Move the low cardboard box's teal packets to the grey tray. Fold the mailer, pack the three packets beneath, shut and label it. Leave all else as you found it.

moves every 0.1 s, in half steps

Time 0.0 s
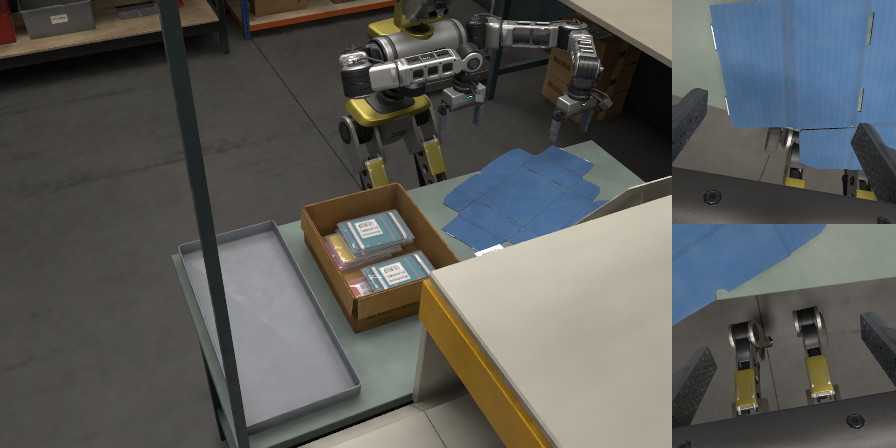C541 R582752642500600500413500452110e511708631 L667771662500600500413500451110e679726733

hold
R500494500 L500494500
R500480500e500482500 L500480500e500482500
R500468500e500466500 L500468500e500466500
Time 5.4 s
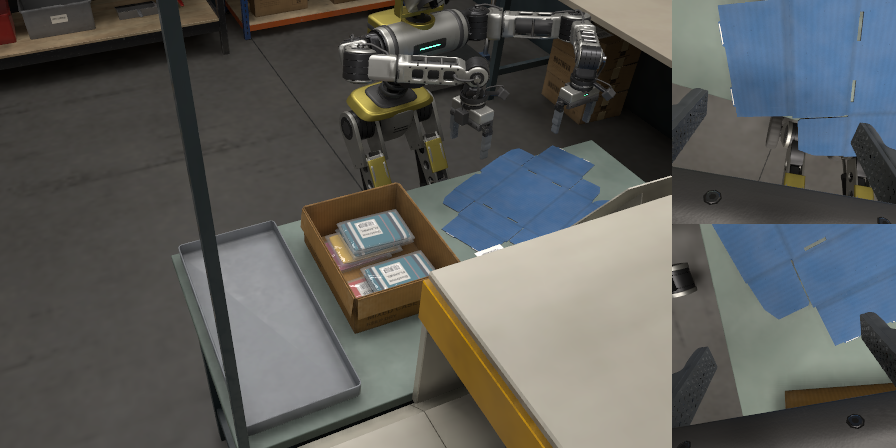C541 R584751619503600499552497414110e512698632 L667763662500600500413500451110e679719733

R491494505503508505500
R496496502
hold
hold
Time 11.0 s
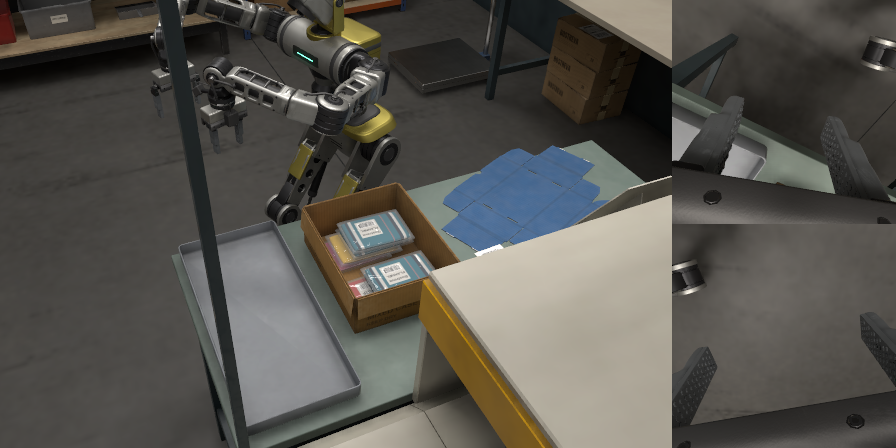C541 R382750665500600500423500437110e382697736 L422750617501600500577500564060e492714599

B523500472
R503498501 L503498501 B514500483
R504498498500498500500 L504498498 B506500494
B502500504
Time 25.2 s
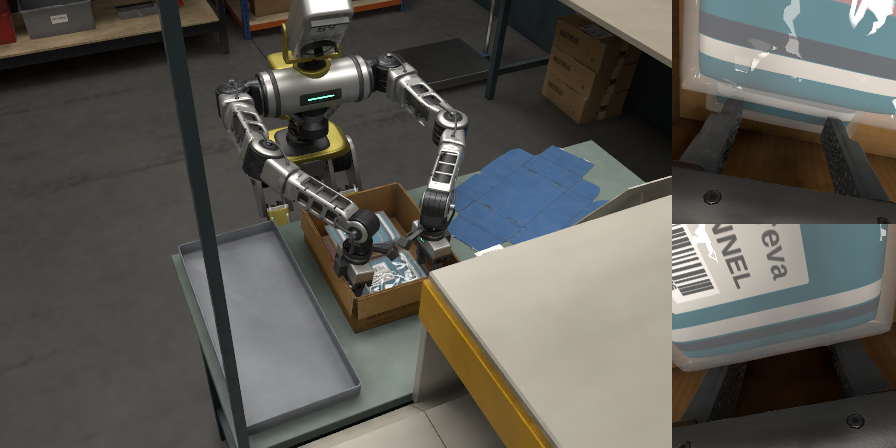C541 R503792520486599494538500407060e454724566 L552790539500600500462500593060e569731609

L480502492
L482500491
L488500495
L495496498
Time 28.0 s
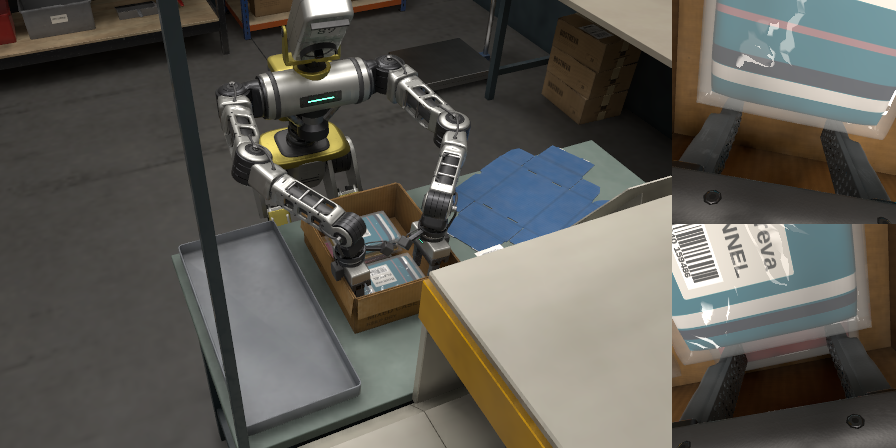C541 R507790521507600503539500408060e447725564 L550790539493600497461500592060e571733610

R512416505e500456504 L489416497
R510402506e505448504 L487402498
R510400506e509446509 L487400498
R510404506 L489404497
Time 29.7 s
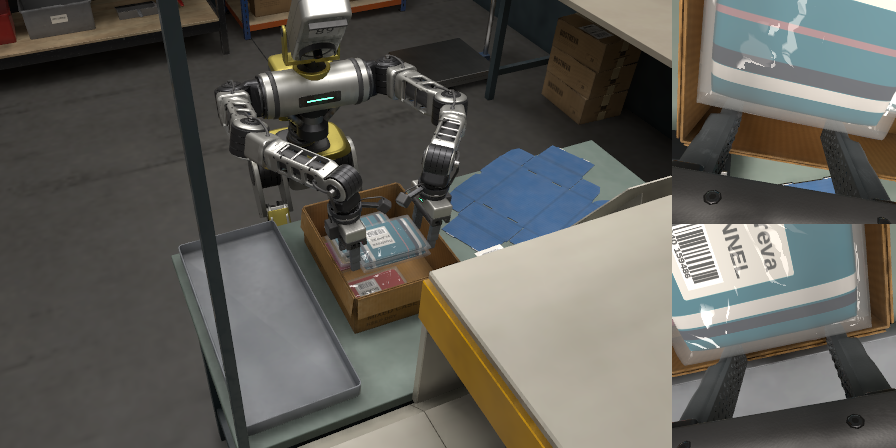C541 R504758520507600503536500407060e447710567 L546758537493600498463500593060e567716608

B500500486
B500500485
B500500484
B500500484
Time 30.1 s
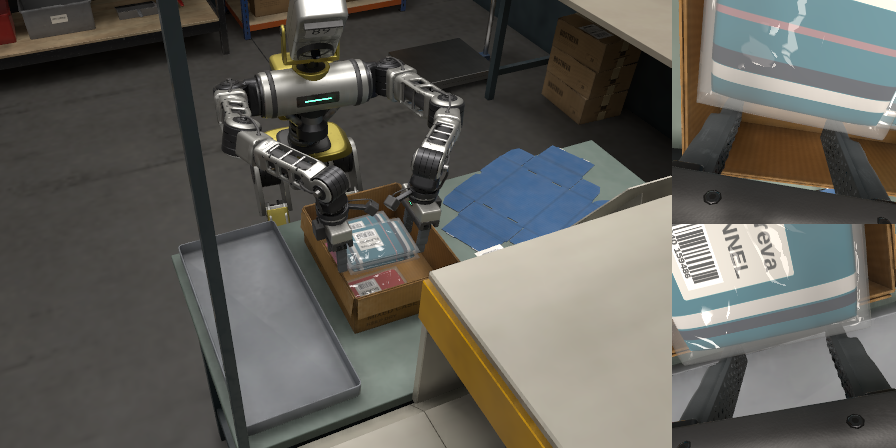C541 R497759519507600502532500405060e443710568 L540758533493600498468500595060e564716604

B500500484
B500500484
B500500485
B500500487
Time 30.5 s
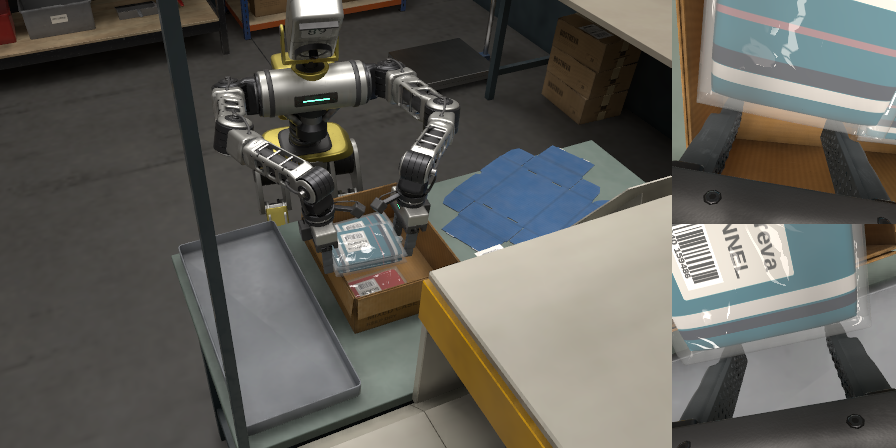C541 R490759518508600502527500404060e438710570 L534758531493600498472500596060e561716600

B500500489
B500500491
B500500493
B500500496
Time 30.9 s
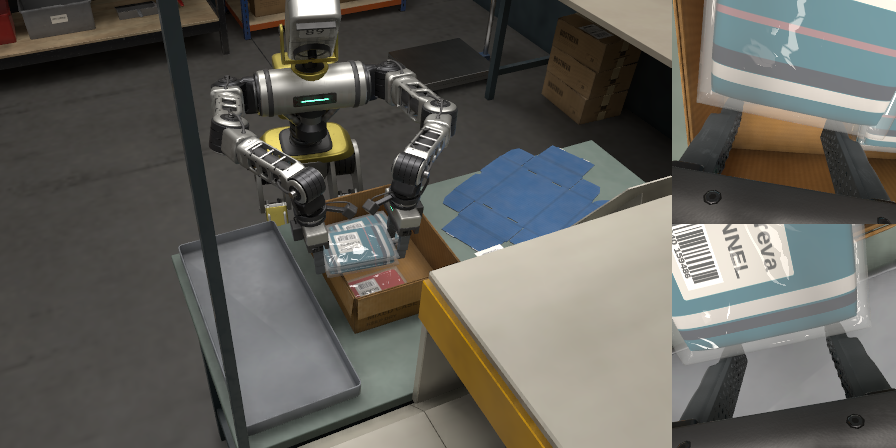C541 R486759518508600502525500403060e435710571 L530758529493600498475500597060e559716597

hold
B500500498
B500500496
B500500493
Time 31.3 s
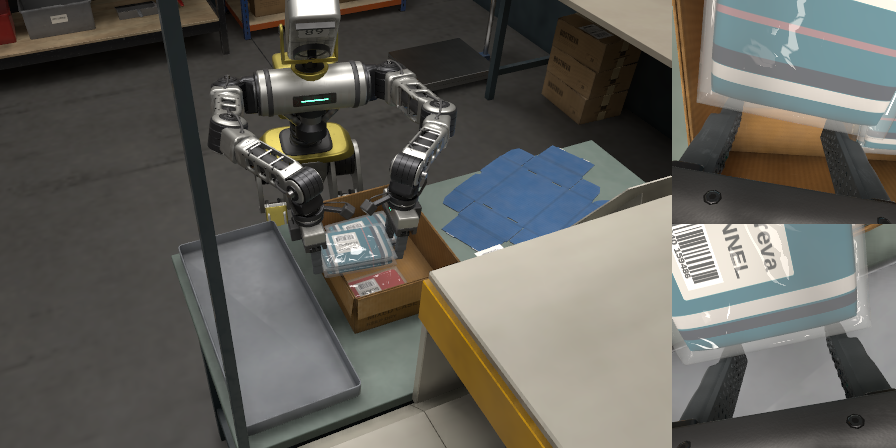C541 R484759518508600502524500403060e434710572 L529758529493600499476500597060e558716596

B500500491
B500500489
B500500487
B500500485
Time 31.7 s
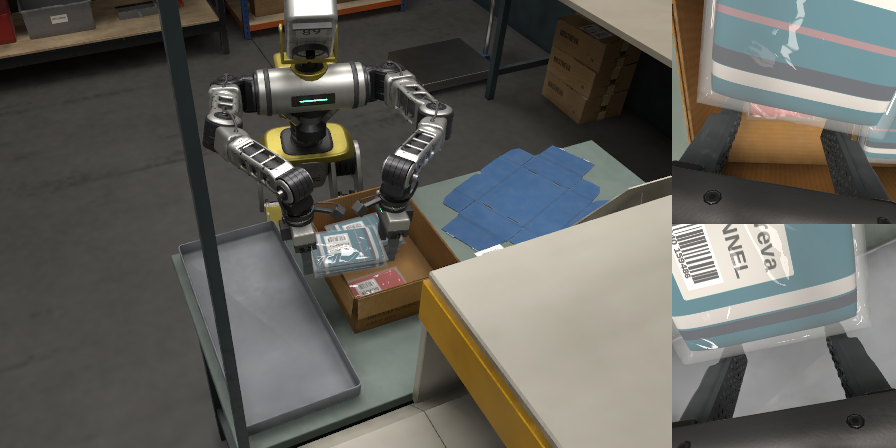C541 R479759518508600501520500402060e431710573 L524758527492600499479500598060e556716594

B500500484
B500500484
B500500484
B500500484
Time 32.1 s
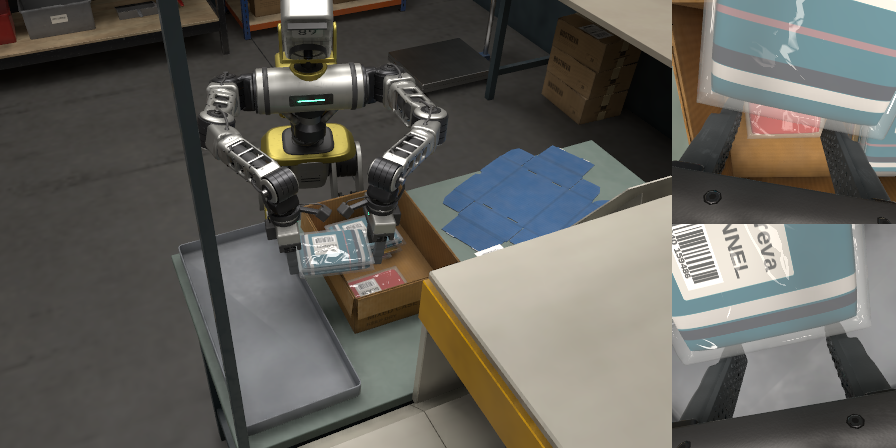C541 R472759518508600501516500401060e426710576 L517758525492600499484500599060e552716590

B500500484
B500500485
B500500487
B500500490
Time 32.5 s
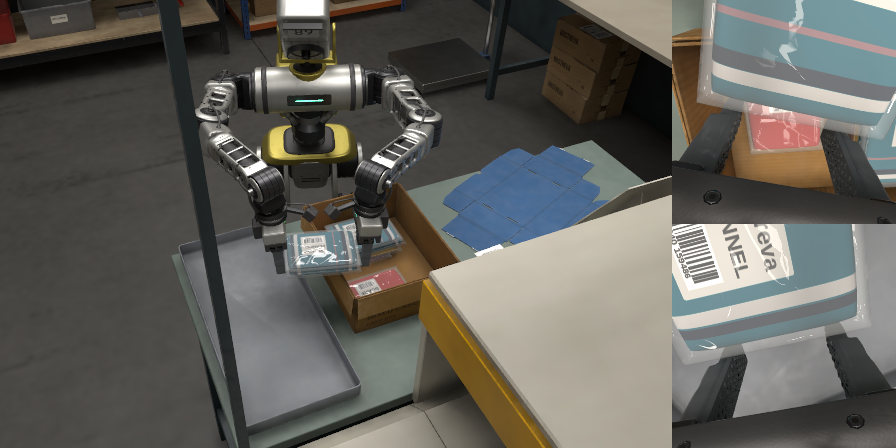C541 R465759518508600501511500401060e422710578 L511758523492600499488500599060e549716587

B500500492
B500500494
hold
B500500498
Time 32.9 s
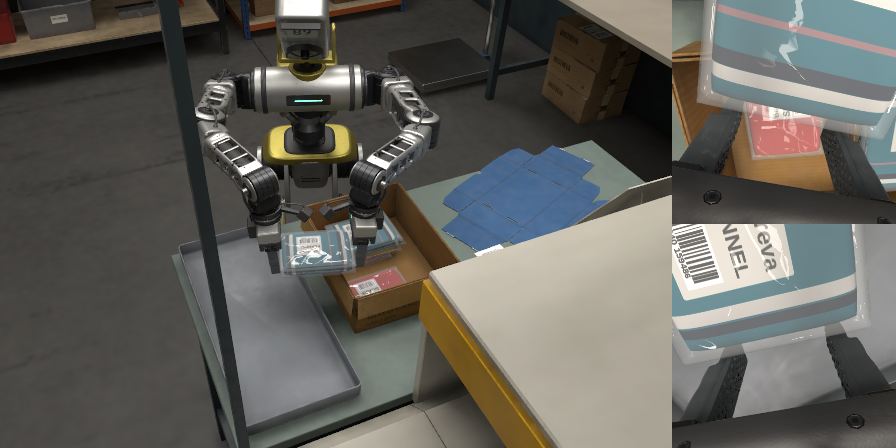C541 R463759518508600501510500400060e421710579 L508758523492600500490500599060e547716585

B500500495
L489498501499502503500 B500500491
B500500489
B500500490
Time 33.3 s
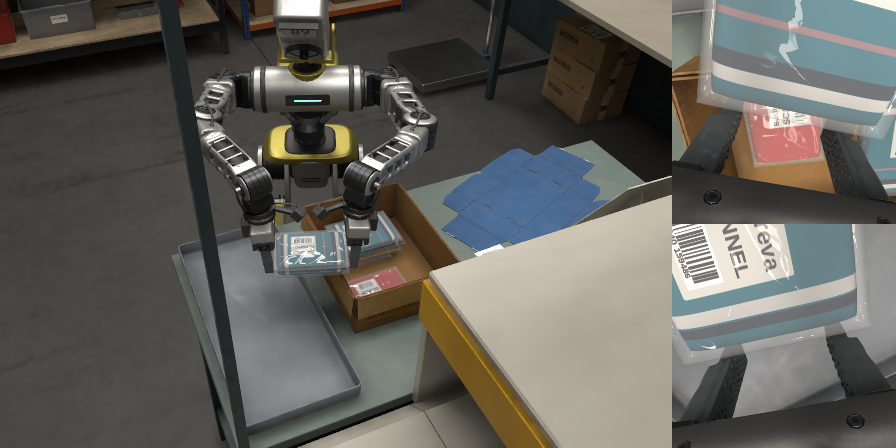C541 R459759519508600500507500400060e419710580 L505758522492600500493500600060e545716584

B500500494
hold
hold
hold
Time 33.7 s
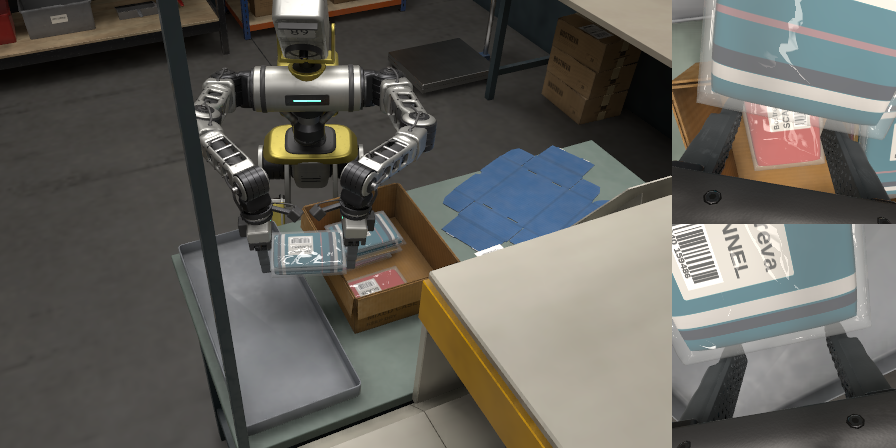C541 R458759519508600500506500400060e418710581 L504758522492600500493500600060e544716583

R505498502501498497500 L481500503499500503500
R476498501501490497500 L450500512499492503500
R444500500501482497500 L415498524499484503500
R428500499501478497500 L399496528499480503500
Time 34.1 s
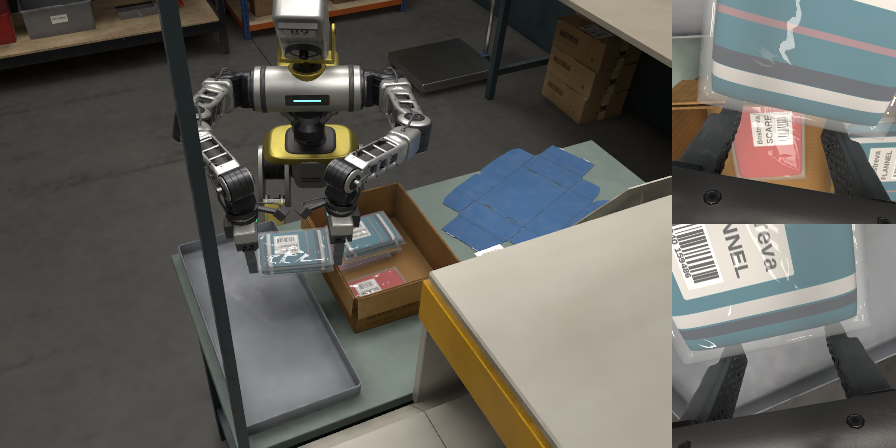C541 R448758518508600501515500401060e412710581 L493759525493600499485500599060e542716582

R427500498501478497500 L398498529499478503500
R429500499501476497500 L398498529499478503500
R430500500502476499500e464498510 L398500529499478503500e442492501
R436508499502478499500 L406508527497480504500
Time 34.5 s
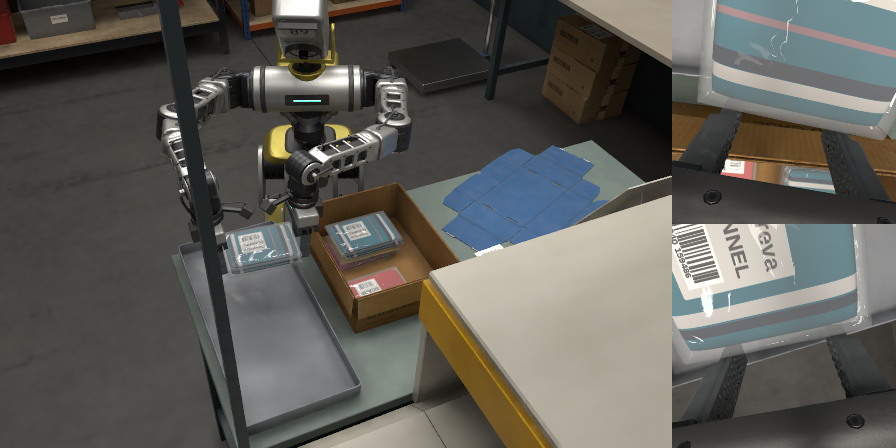C541 R430759517507600502531500405060e402711583 L474759531493600498469500595060e530715582

R450524499501480497500 L417522523497482504500
R471560501501486497500 L441556513499488503500
R490588503 L466586504
R505602504 L484602499
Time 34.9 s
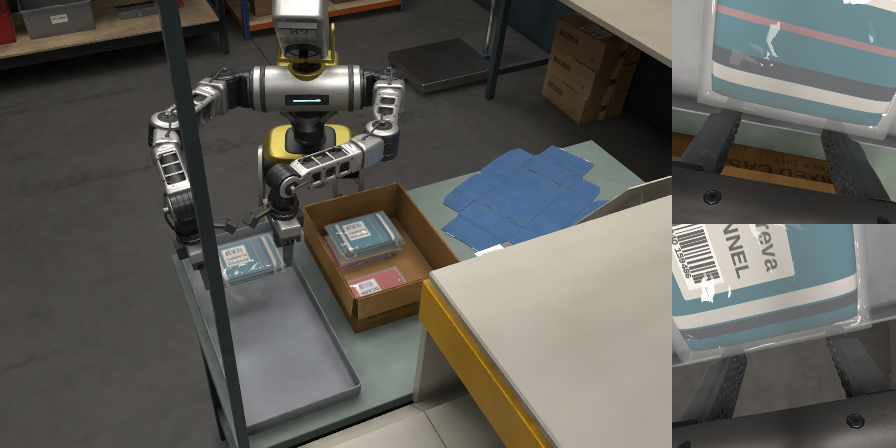C541 R422773517507600502538500408060e396717584 L465773534494600498462500592060e523721582

R512602505e499542494 L490602498e504550495
R512594505 L490592498e501540502
R513578504 L490576498
R513558504 L492556497
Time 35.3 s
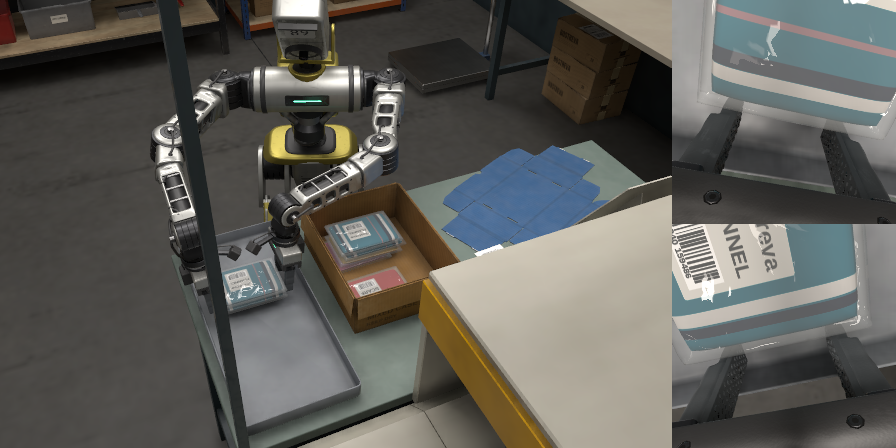C541 R422792517507600503538500407060e396726583 L464792534493600498462500593060e524731582

R513540504502498499500 L493538499
R508520503499498503500 L496518500500500500500
R502506499498498505500 L501504502502500495500
R496502497497500508500 L504500503503500492500
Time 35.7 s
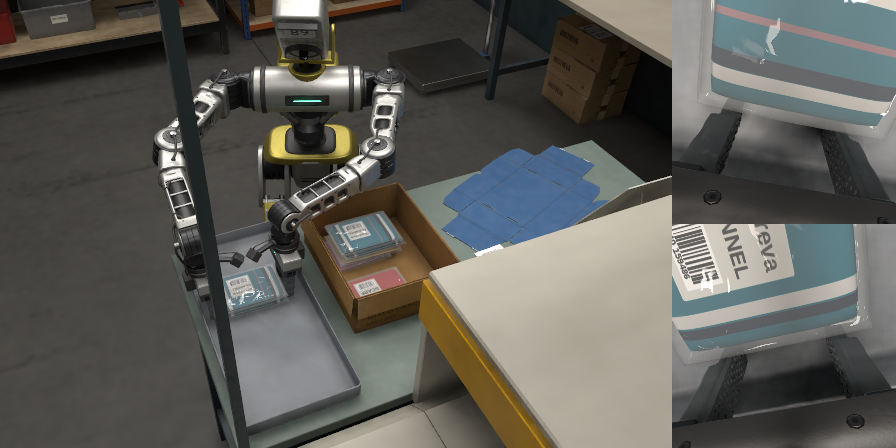C541 R422796516504600502538500408060e397728583 L465796534496600499462500592060e522733582

R492496497496500509500 L508494503503500492500
R493458499 L508456503502500495500
R497416499499500503500 L503414501501500497500
R500398500e500444504 L500396500
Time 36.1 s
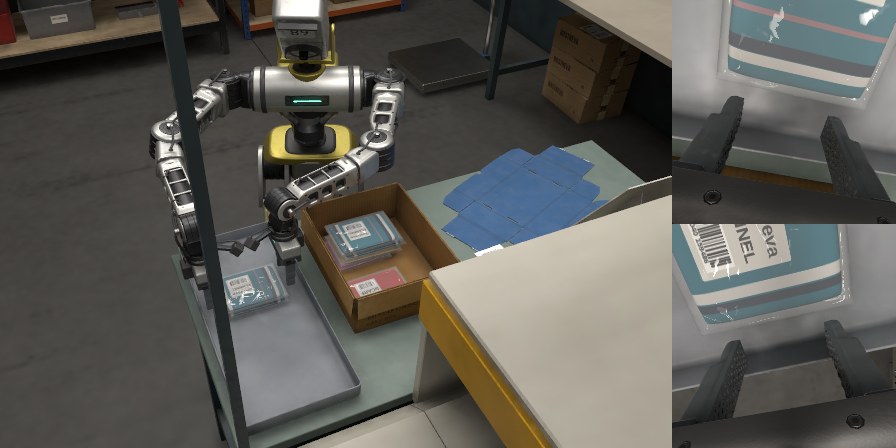C541 R421784516500600500538500408060e396723583 L466783535500600500462500592060e521728582

R502398499 L501396502
R506400503 L510400506
R517408511 L524410512e525450500
R545438526501500502500 L551440530501500497500e565462500
